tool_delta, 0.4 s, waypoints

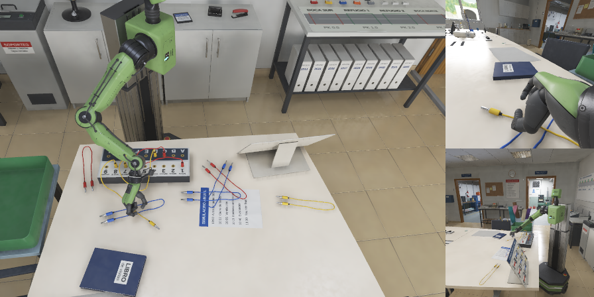R -263 1305 676, 36 87 -34, -58 -7 -81, 13, tips 17 27 107, 17 67 108, 7 44 74, -10 40 66. Base. Camera 1358, 6 77 63, 100 -8 0

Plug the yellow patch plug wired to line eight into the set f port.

R527490570506495504501t500500500i500500501m500500499r500500500 B500500500
